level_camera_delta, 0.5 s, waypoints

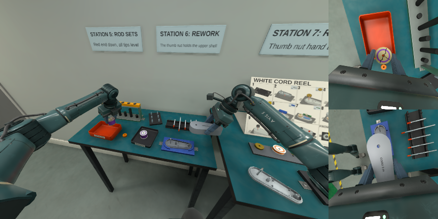R 203 359 392, -43 90 8, 19 0 98, 52. L -322 411 522, -29 94 17, 58 4 81, 43. Base. Camera 530, 0 55 84, 100 0 0

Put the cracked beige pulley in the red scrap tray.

R500500500500500501498 L436526518509464509490 B499500500
